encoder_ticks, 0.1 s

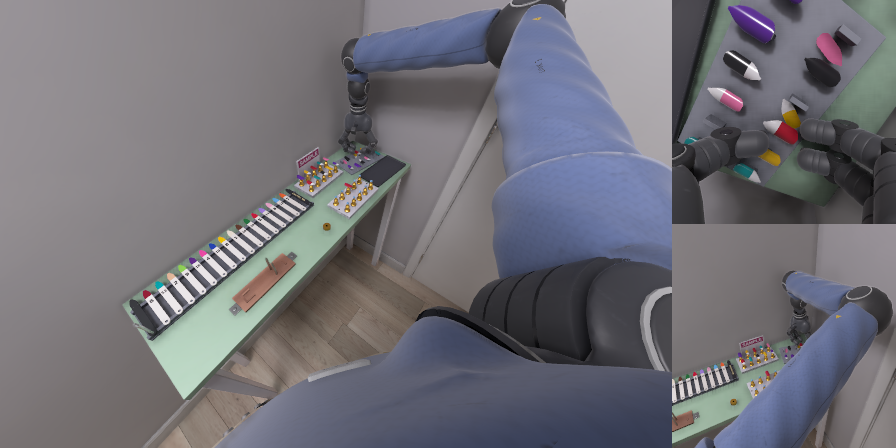R joints 108 44 -122 77 -76 12 77, 885 -493 16, 1 -8 -100, 71 70 -5, 26, tips 0 -25 159, 15 24 160, -15 24 160. Torso joints 600. Base. Camera 127 -39 571, 58 -27 -77, -42 -91 0
3277,2547,658,2927,1187,2186,2922,26,0,-25,159,15,24,160,-15,24,160,600,0,0,2048

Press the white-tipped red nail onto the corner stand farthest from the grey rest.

3275,2548,659,2928,1190,2185,2921,26,0,-25,159,15,24,160,-15,24,160,600,0,0,2048
